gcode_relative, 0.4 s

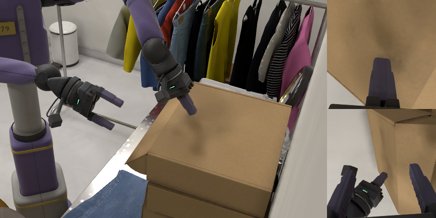R 495 191 1420, 61 73 -31, -20 -24 -95, 68. L 485 400 1384, 41 45 -80, -54 -59 -60, 0. Camera 1242 3 1990, -75 32 -58, 35 94 6

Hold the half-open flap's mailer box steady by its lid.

T1 G91 G1 X0.2 Y-0.1 Z-27.4
T2 G91 G1 X0.0 Y0.0 Z0.0 A0.0 B0.0 C0.0 S0.3
